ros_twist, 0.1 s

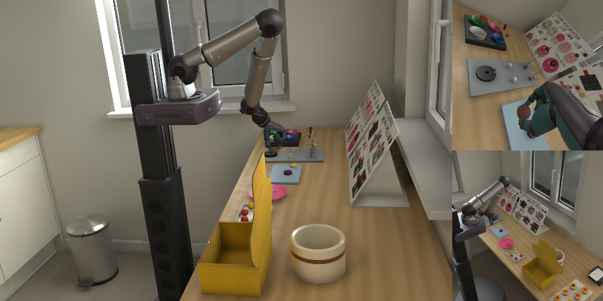R 334 225 104, 0 0 -100, 69 72 0, 16, tips 15 25 124, 15 69 125, 6 44 69, -10 41 61, -22 40 55. Base. Camera 692 -1524 719, -30 90 -32, 96 28 -10

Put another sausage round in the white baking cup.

twist: {linear: {x: -0.050, y: 0.227, z: 0.028}, angular: {x: 0.00, y: -0.01, z: 0.53}}
gripper: {position: 0.001}
thumb: {thumb_x: 0.000, thumb_y: 0.000, thumb_z: 0.000}
index: {index_x: 0.000, index_y: 0.000, index_z: 0.000}
middle: {middle_x: 0.000, middle_y: 0.000, middle_z: 0.000}
ring: {ring_x: 0.000, ring_y: 0.000, ring_z: 0.000}
little: {little_x: 0.000, little_y: 0.000, little_z: 0.000}
cmd_vel: {linear: {x: 0.000, y: 0.000}, angular: {z: 0.00}}
